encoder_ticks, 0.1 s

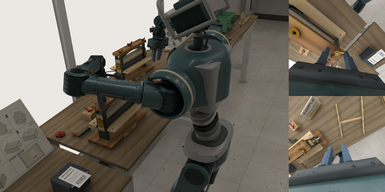R joints 83 75 -70 123 -91 96 68, 394 -320 306, 17 0 -99, -36 -93 -6, 28. L joints 103 30 -107 100 100 -78 91, 453 102 240, 0 0 -100, -40 91 0, 46. Torso joints 474. Base. Camera -362 1021 986, 46 -73 -51, -86 -51 -5
2992,2903,1256,3442,1013,3138,2824,28,3223,2386,829,3186,3182,1160,3089,46,474,0,0,2048

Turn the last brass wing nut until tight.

2992,2903,1256,3442,1013,3138,2824,28,3225,2385,827,3186,3183,1161,3281,46,474,0,0,2048
